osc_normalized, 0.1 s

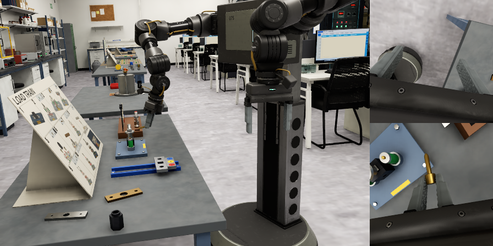R 521 -190 848, 23 -24 -94, -72 -69 0, 17. L 500 542 987, 1 0 -100, 92 -39 1, 95. Base. Camera 1145 1193 1242, -49 -83 -25, -85 52 -5

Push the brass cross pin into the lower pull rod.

[0.048, 0.110, -0.061, -0.053, -0.083, 0.140, 1.00, 0.000, 0.000, 0.000, 0.000, 0.000, 0.000, -0.72, 0.000, 0.000, 0.000]
